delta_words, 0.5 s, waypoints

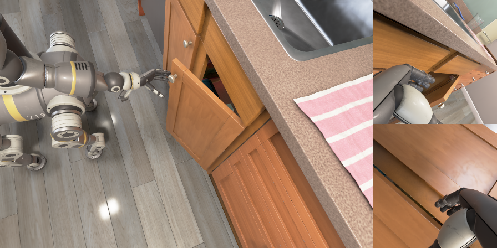R 11 740 491, 93 20 -30, 27 17 95, 81, tips 13 -10 103, 18 89 104, 4 89 105, -11 90 102, -23 86 87. L -71 446 710, -4 14 -99, -95 -32 -1, 81, tips 13 10 103, 18 -89 104, 3 -89 105, -11 -90 102, -24 -88 86. Camera 1299, 11 91 41, 99 -12 0

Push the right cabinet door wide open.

R right 30 up 1 away 2 ccw 1t500500500i500500500m500501500r500500500l499503498 L right 0
